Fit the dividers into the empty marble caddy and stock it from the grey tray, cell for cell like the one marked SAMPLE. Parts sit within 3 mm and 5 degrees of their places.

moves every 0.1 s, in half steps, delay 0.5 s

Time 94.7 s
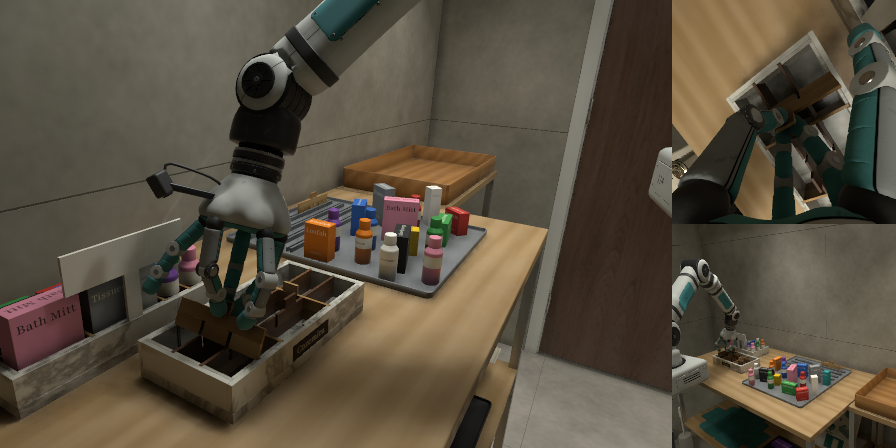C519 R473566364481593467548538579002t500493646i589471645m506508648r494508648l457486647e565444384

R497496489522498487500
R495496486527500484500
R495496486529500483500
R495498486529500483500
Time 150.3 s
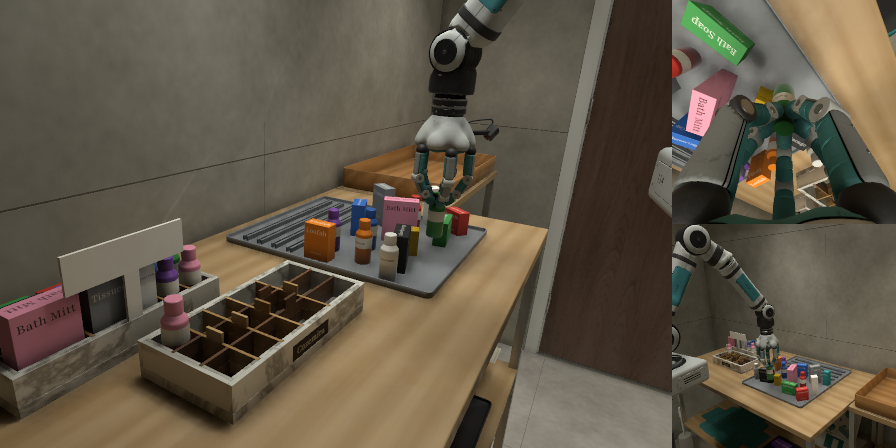C519 R551552453500600500444500417015t500485646i514495647m509513646r491513646l485495646e606417408

R421496406498508501500
R421498406500508502500
R421498406500510502500t500514492i479508485
R423496406498510500500
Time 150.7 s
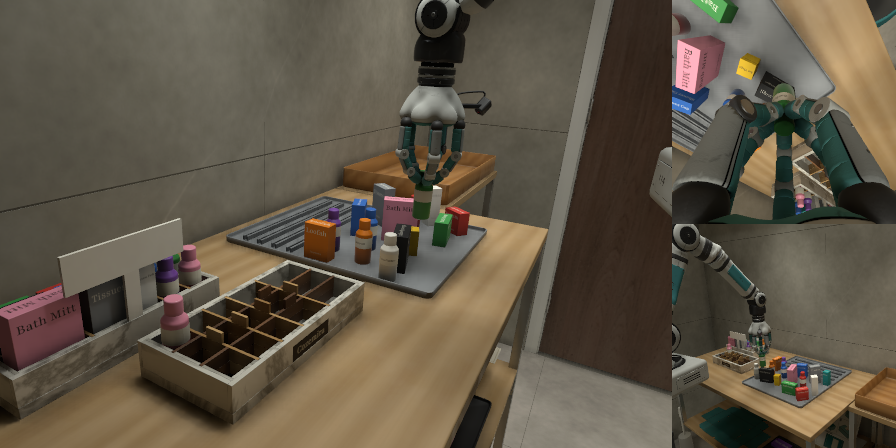C519 R538542438501600501440501420015t500485646i514495647m509513646r491513646l485495646e606415400

R422498408498510500500
R422498408500510502500
R422498408500510502500
R422496408498508501500
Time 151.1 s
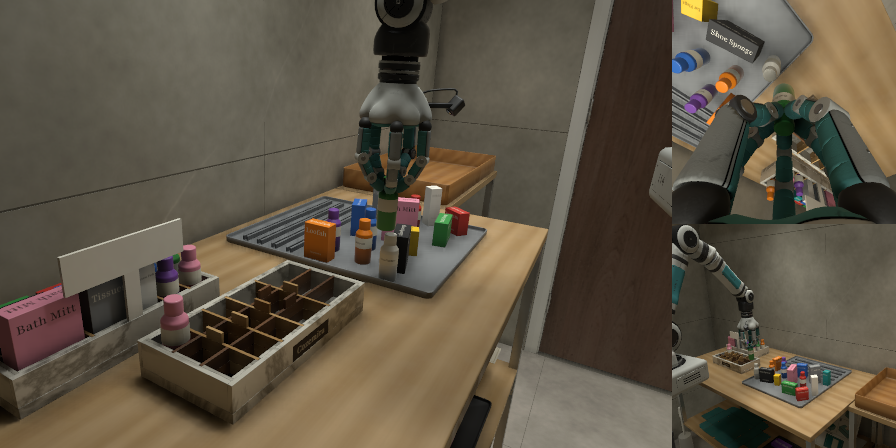C519 R520542417500600501435501424015t500485646i514495647m509513646r491513646l485495646e598417394

R422496408498508501500
R422496408500510502500
R422498408500510502500
R427498413498508501500
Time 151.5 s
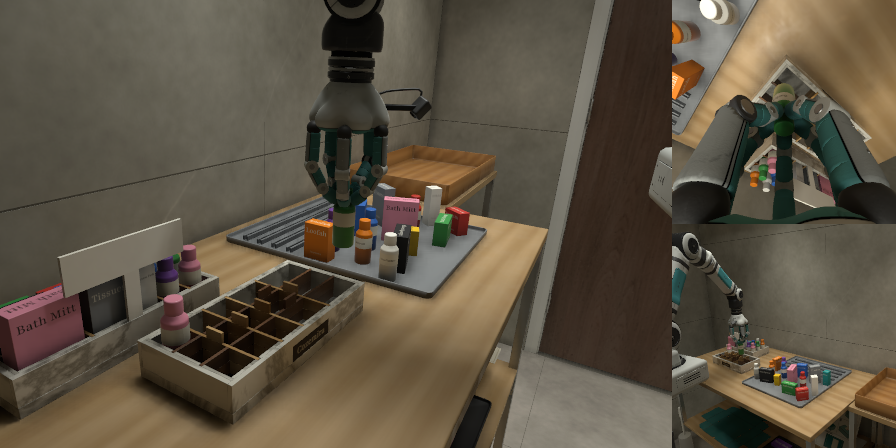C519 R502541396501600501430501429015t500485646i514495646m509513646r491513646l485495646e587423388

R432496419498506501500
R443496432500504502500
R455498443500504502500
R465496458
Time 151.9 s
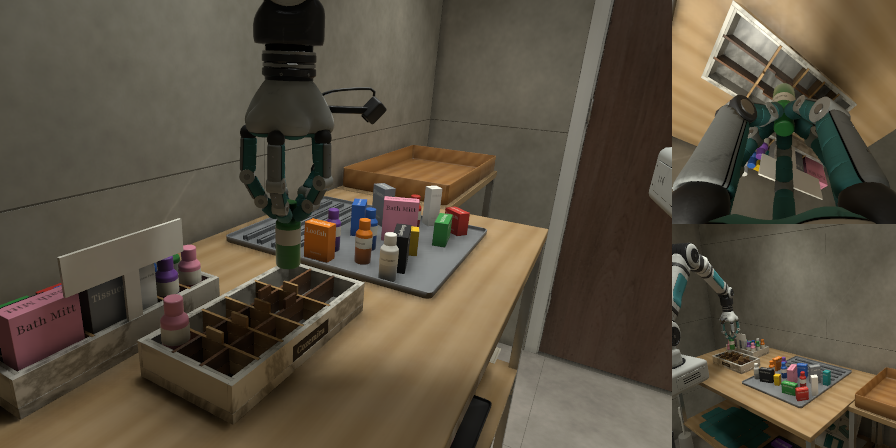C519 R484541376501600501425501434015t500485646i514495646m509513646r491513646l485495646e575432380

R476496471500502502500
R489498485
hold
R501496502
